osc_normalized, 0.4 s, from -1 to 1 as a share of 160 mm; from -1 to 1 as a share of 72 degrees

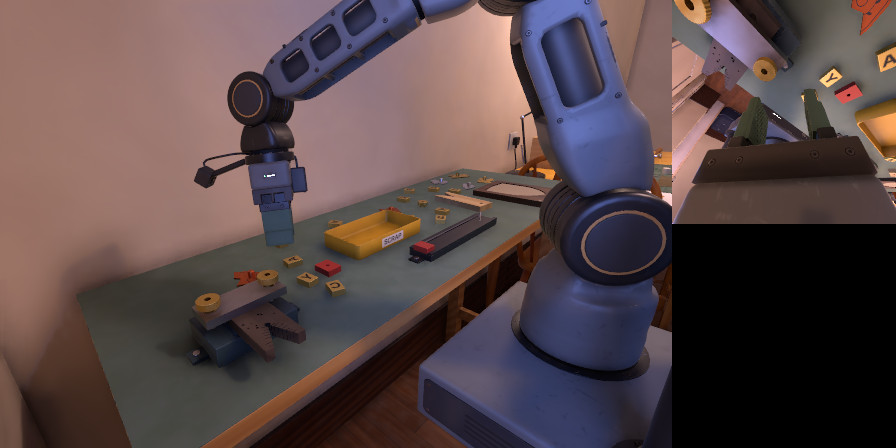R 394 249 125, -17 7 -98, 81 -56 -18, 46. Base. Camera -29 500 316, 71 -61 -35, -66 -75 -5

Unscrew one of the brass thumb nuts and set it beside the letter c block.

[-0.001, 0.172, 0.018, -0.047, -0.104, -0.011, 0.01, 0.000, 0.000, 0.000]
